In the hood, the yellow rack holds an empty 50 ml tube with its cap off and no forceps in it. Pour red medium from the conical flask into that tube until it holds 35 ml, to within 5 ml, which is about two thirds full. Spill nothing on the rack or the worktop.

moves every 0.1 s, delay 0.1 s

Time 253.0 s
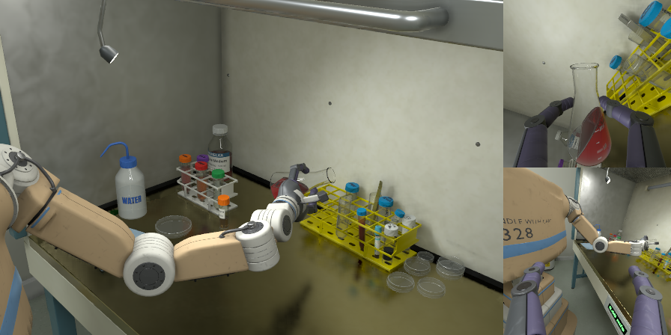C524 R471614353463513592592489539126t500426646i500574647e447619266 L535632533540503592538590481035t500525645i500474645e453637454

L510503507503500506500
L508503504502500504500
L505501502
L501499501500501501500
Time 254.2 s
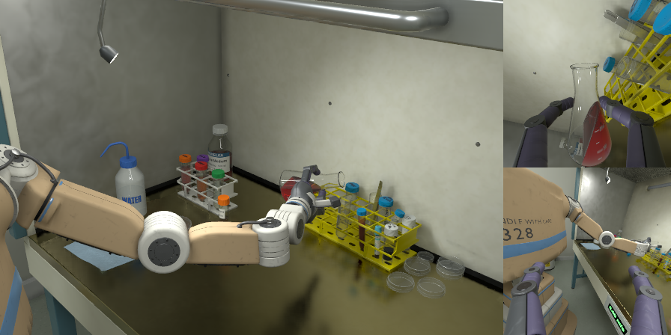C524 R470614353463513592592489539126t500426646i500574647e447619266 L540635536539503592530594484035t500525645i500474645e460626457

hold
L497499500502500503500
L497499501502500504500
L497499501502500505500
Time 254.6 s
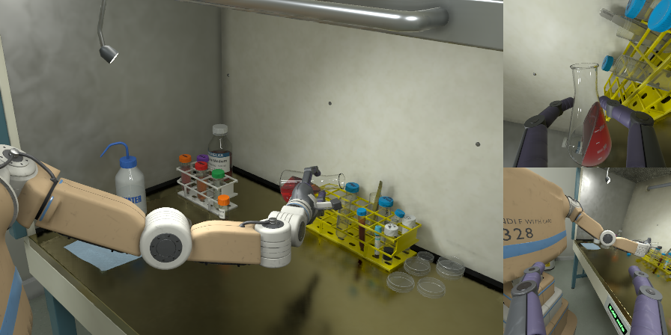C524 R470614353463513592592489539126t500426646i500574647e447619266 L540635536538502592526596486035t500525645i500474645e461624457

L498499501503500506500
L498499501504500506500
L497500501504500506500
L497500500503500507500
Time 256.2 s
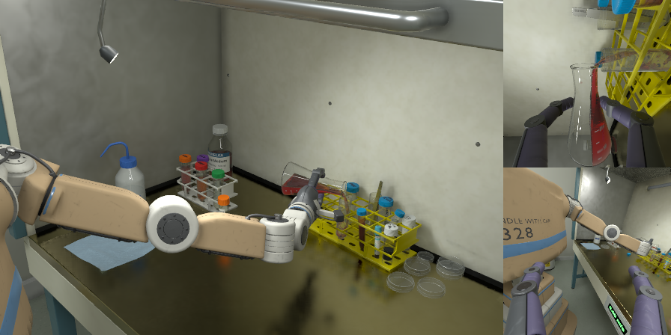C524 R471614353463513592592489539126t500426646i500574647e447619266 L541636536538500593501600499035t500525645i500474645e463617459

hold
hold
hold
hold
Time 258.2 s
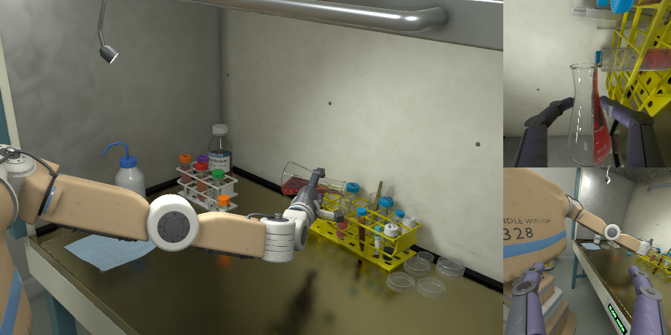C524 R471614353463513592592489539126t500426646i500574647e447619266 L541636536538500593501600500035t500525645i500474645e463617459

hold
hold
hold
hold
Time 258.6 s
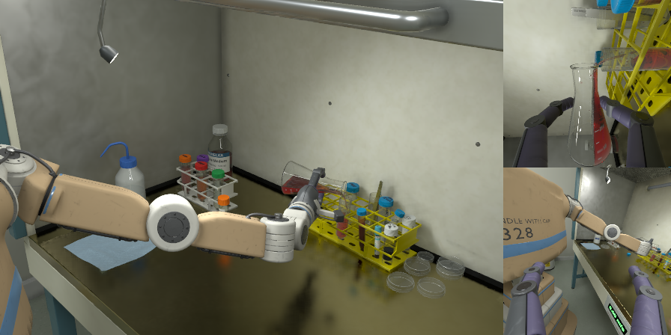C524 R471614353463513592592489539126t500426646i500574647e447619266 L541636536538500593500600500035t500525645i500474645e463617459

L496499500499500497500
L495500500497500493500
L495498500494500489500
L495495500493500487500
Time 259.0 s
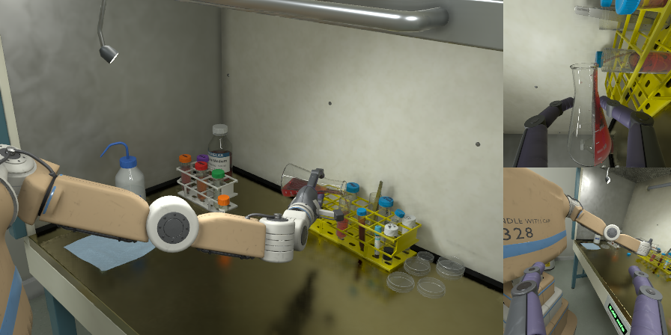C524 R471614353463513592592489539126t500426646i500574647e447619266 L541637536538501593507600496035t500525645i500474645e463617459

L495493500493500487500
L496492500494500489500
L496494500496500492500
L496496499498500495500
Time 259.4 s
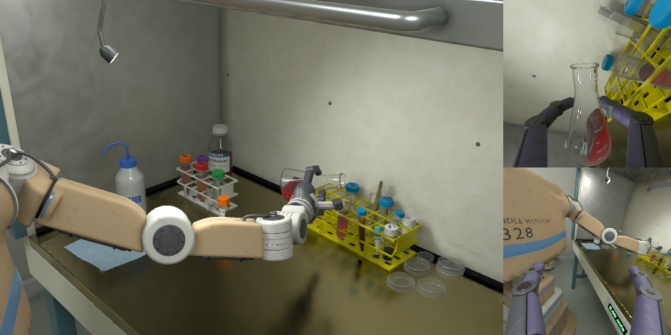C524 R470614353463513592592489539126t500426646i500574647e447619266 L540635537538503593526596487035t500525645i500474645e462622457

hold
hold
L497497500
hold
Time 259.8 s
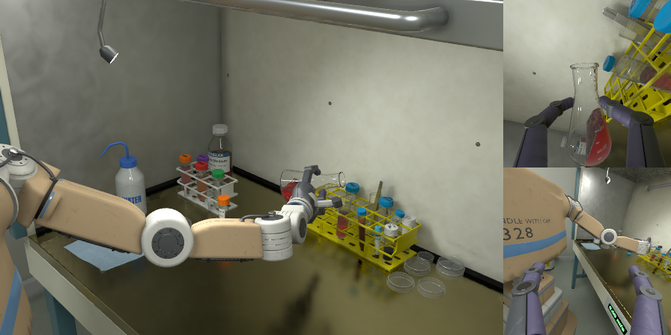C524 R471614353463513592592489539126t500426646i500574647e447619266 L540635536538503593529595485035t500525645i500474645e461623456

hold
L497497500
hold
hold
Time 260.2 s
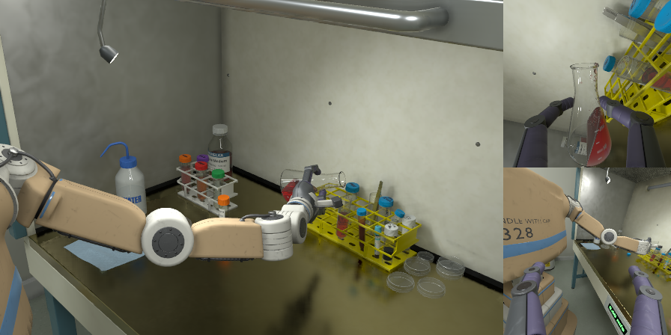C524 R471614353463513592592489539126t500426646i500574647e447619266 L540635537538503593529595485035t500525645i500474645e461623456

L493495499500500499500
L488493496499500498500
L483491491497500495500
L478488486496501491500e484529491
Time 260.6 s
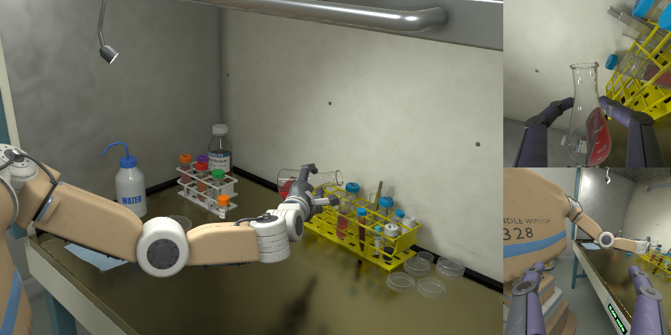C524 R471614353463513592592489539126t500426646i500574647e447619266 L538633535538503592531594484035t500525645i500474645e459627455

L477488482494501488500
L477489479493501486500
L479490478493503486500
L480491477492504485500
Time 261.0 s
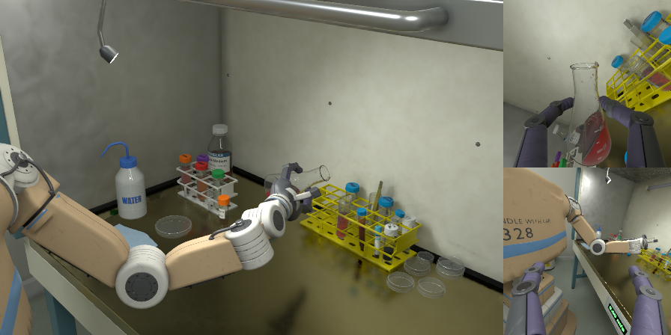C524 R470614353463513592592489539126t500426646i500574647e447619266 L529629527541505591547584474035t500525645i500474645e451640449

L483492478492505485500
L485494479492506485500
L486495480492507487500
L487495480491507487500
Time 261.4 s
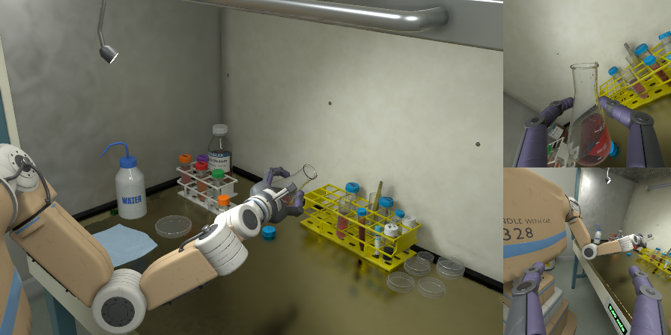C524 R470614353463513592592489539126t500426646i500574647e447619266 L522627517551506586561568459035t500525645i500474645e442648442

L488496480491508487500
L489497480491509488500
L488497480490509489500e481512499
L488498481490509489500e481513507
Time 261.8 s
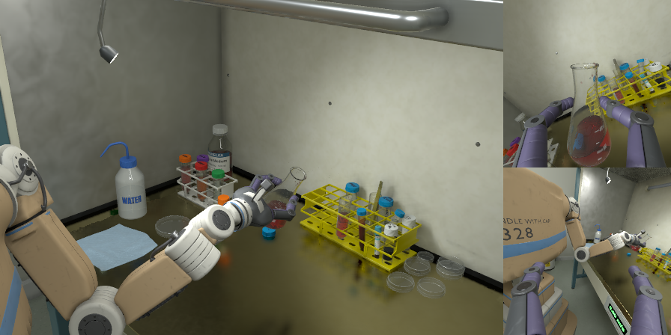C524 R470614352463513592592489539126t500426646i500574647e447619266 L518626507563508577566548442035t500525645i500474645e434653436

L489499481490510489500e479514509
L490499481490510490500e479511506
L490500480490511491500e478510504
L490501480490511492500
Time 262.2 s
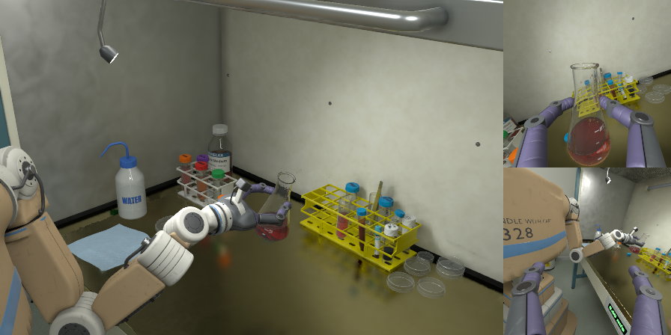C524 R470614353463513592592489539126t500426646i500574647e447619266 L513626498575508566562527426035t500525645i500474645e425658438

L490502480490512492500
L490502480490513493500
L490503480491514495500
L489505478492515495500
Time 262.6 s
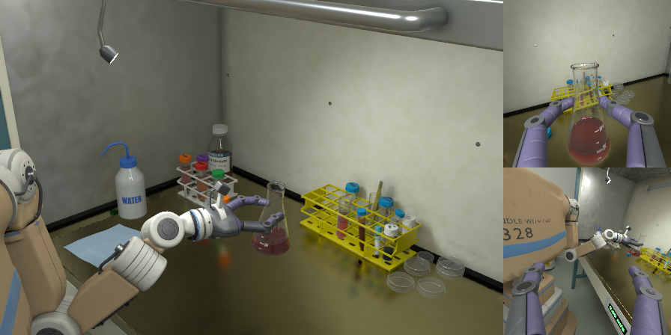C524 R470614352463513592592489539126t500426646i500574647e447619266 L510627489586508551550510414035t500525645i500474645e413663441

L489508476494516497500
L489512476497517499500
L490517477499515499500
L491522478500513499500
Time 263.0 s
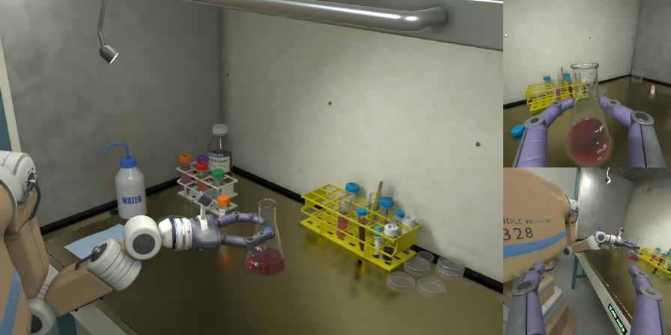C524 R470614353463513592592489539126t500426646i500574647e447619266 L506633477596508527527500404035t500525645i500474645e395665459

L492524482500509500500
L494524489
L497520494
L498517497
